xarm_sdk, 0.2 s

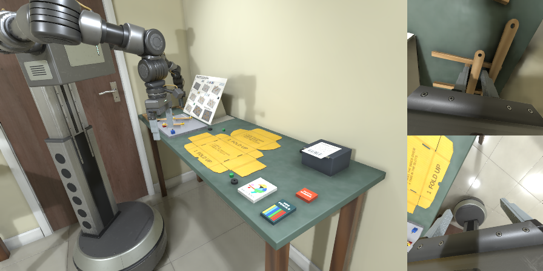R 552 -211 999, 0 0 -100, 0 -100 0, 110. L 235 794 824, 0 0 -100, -71 71 0, 29. Base. Camera 890 -866 1261, -26 89 -38, 97 24 -10
right.set_servo_cartesian([552.4, -211.3, 999.5, 180.0, 0.0, 0.0])
right.set_gripper_position(850)
left.set_servo_cartesian([235.1, 794.1, 823.8, 179.9, -0.2, -134.9])
left.set_gripper_position(223)
base.move(0.0, 0.0, 0.0)

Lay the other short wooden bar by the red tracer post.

right.set_servo_cartesian([552.2, -211.8, 999.8, 180.0, 0.0, 0.0])
left.set_servo_cartesian([234.6, 793.8, 819.8, 179.8, -0.1, -134.8])
